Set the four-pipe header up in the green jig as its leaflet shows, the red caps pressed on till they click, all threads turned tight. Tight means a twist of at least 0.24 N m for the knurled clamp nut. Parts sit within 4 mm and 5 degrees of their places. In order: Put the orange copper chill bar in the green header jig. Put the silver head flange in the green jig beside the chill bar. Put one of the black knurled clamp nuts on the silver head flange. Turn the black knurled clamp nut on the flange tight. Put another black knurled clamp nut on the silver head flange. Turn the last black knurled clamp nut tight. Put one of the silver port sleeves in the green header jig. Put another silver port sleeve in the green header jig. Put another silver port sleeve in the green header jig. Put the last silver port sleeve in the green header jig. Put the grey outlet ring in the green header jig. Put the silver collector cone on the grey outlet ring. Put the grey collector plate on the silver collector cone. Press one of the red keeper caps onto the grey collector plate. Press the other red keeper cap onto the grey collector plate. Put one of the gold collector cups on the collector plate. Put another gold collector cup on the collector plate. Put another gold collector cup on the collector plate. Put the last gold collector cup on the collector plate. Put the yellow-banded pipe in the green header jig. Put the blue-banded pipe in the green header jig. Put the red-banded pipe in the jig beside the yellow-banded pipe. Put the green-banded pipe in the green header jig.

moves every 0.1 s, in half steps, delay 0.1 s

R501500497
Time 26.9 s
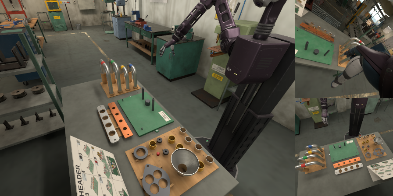C537 R536589511500600500401500490081t513490603i518589604m503590605r489590602l476588586e604497513

B502499504
B507497514
B513495527
B520493541
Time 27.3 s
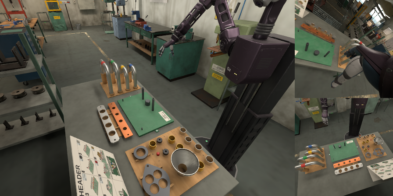C537 R531589507500600500401500486081t513490603i518589604m503590605r489590602l476588586e598497512

B526491553
B531490562
B535488570
B537488575
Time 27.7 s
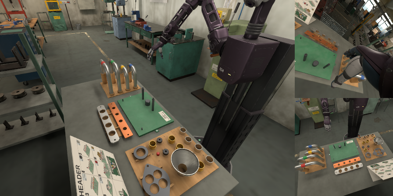C537 R505589489500600500405500469081t513490603i518589604m503590605r489590602l476588586e571497505

B538488577
B538488577
B536488574
B534488568
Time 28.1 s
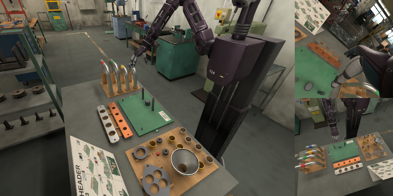C537 R479589458500600500414500448081t513490603i518589604m503590605r489590602l476588586e540497489

B529490558
B524492548
B518494537
B512495525
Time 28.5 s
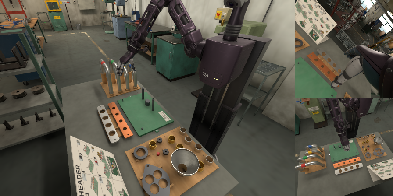C537 R466590435500600500423500436081t513490603i518589604m503590605r489590602l476588586e522497475

hold
hold
hold
hold
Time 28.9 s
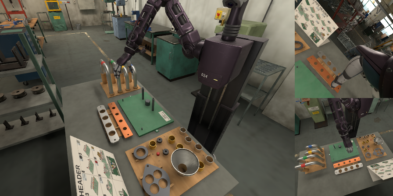C537 R465589433500600500424500435081t513490603i518589604m503590605r489590602l476588586e520497473

hold
hold
hold
hold
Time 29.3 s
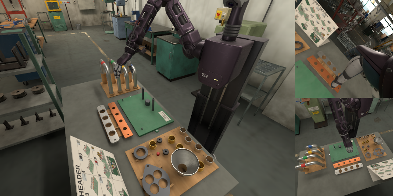C537 R464589433500600500424500435081t513490603i518589604m503590605r489590602l476588586e520497473

hold
hold
Ri501500500r500493501l500499501
Rm501500500r500468497l501483506
Ri502500500m502500500r501447475l505456499
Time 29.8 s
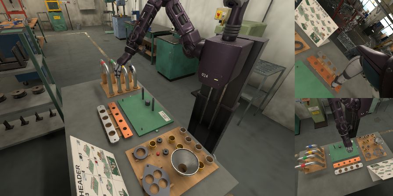C537 R465589433500600500424500435081t513490603i518589604m503590605r489586603l476587586e520497473

Rr502454458l506447476
Rr502477461l504464460
Rr501495479
Rr500500491
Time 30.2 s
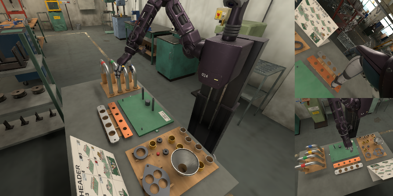C537 R465589433500600500424500435081t513490603i520589604m505590605r491534562l482531560e520497473

Rr500500495l501500496
Rr500500498l501500498
R496500498499500503500r500500499
R487502499499500506500
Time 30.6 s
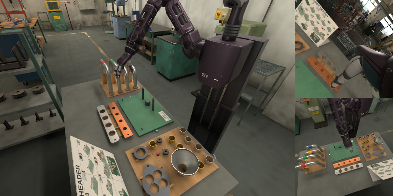C537 R465589433500600500424500435081t513489603i520589604m505590605r492533556l482532551e519497473

R477504501496498509500
R466506503494498513500l500501499
R456510504493500519500
R448514507492502521500
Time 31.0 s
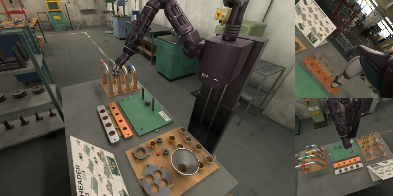C537 R459590433493600497425493434081t513489603i520589604m505590605r491534556l482533550e516503480

R441518511493504523500e472574568
R439524515496506524500e471590570
R437534521498510523500e473604569
R439544527498512520500e474616564
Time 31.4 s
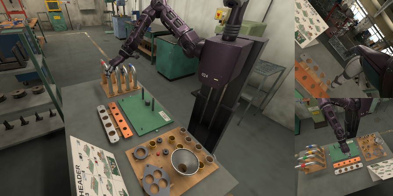C537 R447594436478597494425479437081t513489603i520589604m505590605r491534556l482533550e511519492

R442556532501516516500e478630559
R449570535505518511500e481642548
R459584533508520505500e489648538
R472594527508518497500e493650523
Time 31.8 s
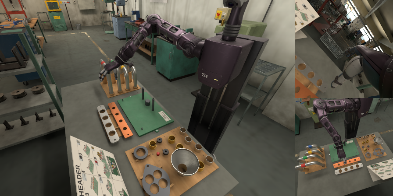C537 R435606442469595498421473445081t513489603i520589604m505590605r491534556l482533550e507544502

R485602514506516491500
R497604499504512488500e507650496
R508606490503508486500e510644482
R516608485503506482500e518638472
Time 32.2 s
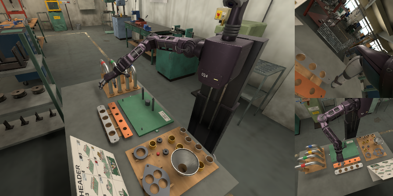C537 R432626445475597504414480453081t513489603i520589604m505590605r491534556l482533550e508573502

R526604477502502480500e521622466
R534598471501500478500e525608461
R539592468499498479500e525596458
R535578466495498482500e525582458
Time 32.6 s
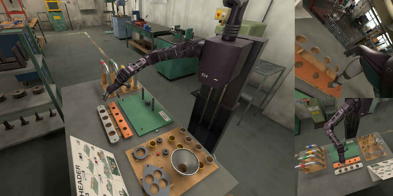C537 R438646441489599505412493454081t513489603i520589604m505590605r491534556l482533550e512595494

R531562466496498486500e523568462
R526546470495498492500e522552467
R520534476496498493500e517538475
R514524481e512526481
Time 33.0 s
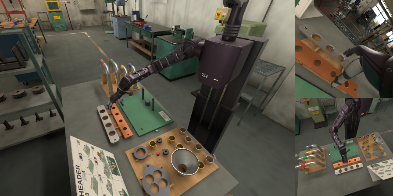C537 R444658435498600501412499452081t513489603i520589604m505590605r491534556l482533550e516606488

R508512490498500497500e505514490
hold
hold
hold
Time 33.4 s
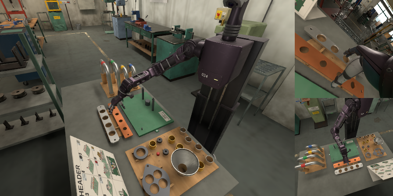C537 R445661433501600500412500452081t513489603i520589604m505590605r491534556l482533550e517608486

hold
hold
R502496496
hold
R502498499
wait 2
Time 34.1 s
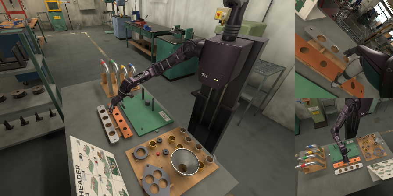C537 R445660433500600500412500452081t513489603i520589604m505590605r491534556l482533550e517608487

R502518499t500504501i500495501m500495500
R502538499501500502500t500505501i500492501
R502550499t500504501m500495500
R502550499t500506500i500496500m500495500
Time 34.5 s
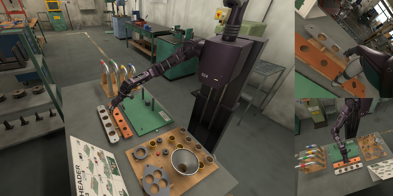C537 R445665433500600500412500452078t513493604i520582605m505585605r491534556l482533550e518610484

R502548499t500503500i501500500m500499500
R502548499t500510501i500496500m500496500r500500499
R502538499t500504500i500495500m500495500
R502528499t500505500
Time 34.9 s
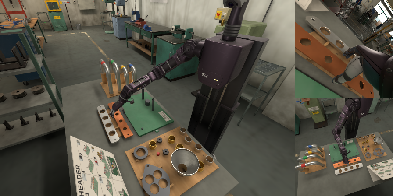C537 R445675433500600500412500452067t513500605i520579605m505581605r491534556l482533550e519613481

R502516499t500503500i500495500m500495500
R502508499t500504500i500495500m500495500
Rt500504500i500495500m500495500
Ri500499500m500495500
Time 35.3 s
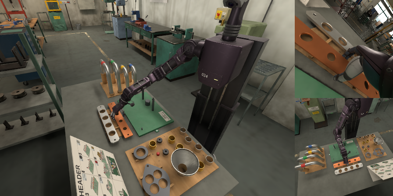C537 R445678433500600500412500452057t513505605i520573605m505575605r492534555l482533550e519614480

Rt500503500i500501500m500495500
Rt500501500i500498500m500499500
Rt500516499i499490500m500493499r500500499l500500499
Rt502530495i499484499m500485497r500500497l500500498
Rt503537490i499481497m500481495
Rl501500498
Rt503537489i498479497m499480495r500500498l501500498
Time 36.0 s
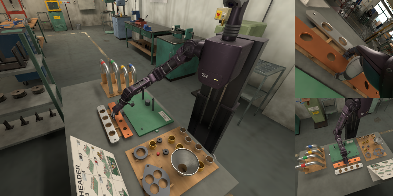C537 R445678433500600500412500452050t513509605i520571605m506572605r492533552l482533547e519614480

Rr500500498
Rr500500498l500500498
R502496499r500500498l500500498
R502482499
R506464501r500501498l500501498
R524444511
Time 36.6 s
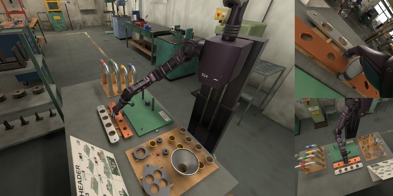C537 R445677433501600501412501452050t513509605i520571605m505571605r492533550l482533545e519613481

R551436525
R579444540
R594464547r500501499l500501499
R587496544
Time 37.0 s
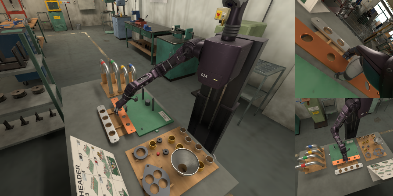C537 R456668439500600501412500452050t513509605i519571605m505571605r492534548l482534543e527609495

R569520534
R541522519
R516510506t502538489r500501499
hold
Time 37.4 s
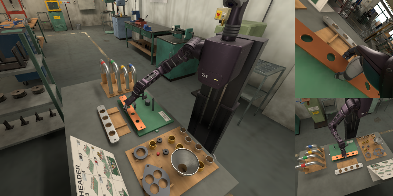C537 R467671445500600500412500452050t513509605i519571605m505571605r492535547l482535543e535609500

hold
hold
R503496501497498499500
R501498502
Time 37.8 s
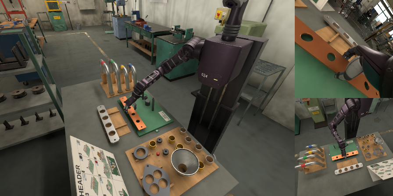C537 R467672445500600500412500452050t513509605i519571605m505571605r492536547l482535542e535609500

R500500500497498499500
R498500497
hold
R503496498
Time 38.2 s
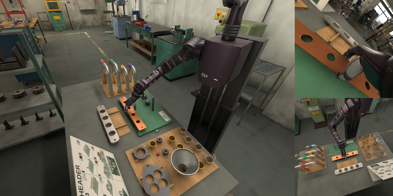C537 R466673445500600498413500451050t513509605i519571605m505571605r492536547l482535542e534609500

R506494498
R507494500
R506494501
R501496502
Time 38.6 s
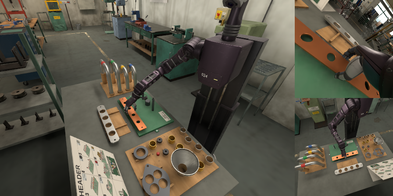C537 R467674445500600498413500451050t513509605i519571605m505571605r492536547l482535542e535609500

R500502500
R501508497
R502510496
R502508499
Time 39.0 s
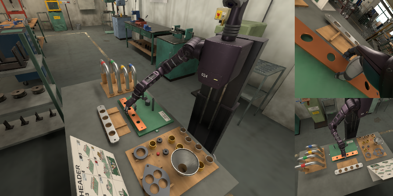C537 R467676445500600498413500451050t513509605i519571605m505571605r492536547l482535542e535610499

R502502499
hold
hold
Rt501537489i499480497
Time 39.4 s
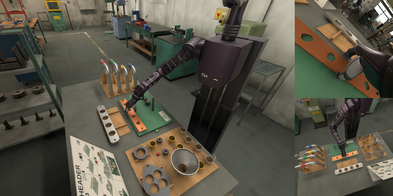C537 R467678445500600498413500451050t513509605i519571605m505571605r492536547l482535542e535610498

hold
R502500499t500520497i500490499m500490498
R502502499t501500500i499500500m500499500
Rt500498500i500502500m500502500
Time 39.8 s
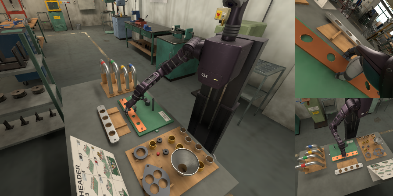C537 R467678445500600498413499451051t512508605i520571605m505571605r492536547l482535542e535611498

Rt500497500i500505500m500505500
Rt500489499i500511500m500511500r500500501l500500501
Ri500509500m500512500r500498505l500498504
Rt500495500i500502500m501511500r500499504l500499503
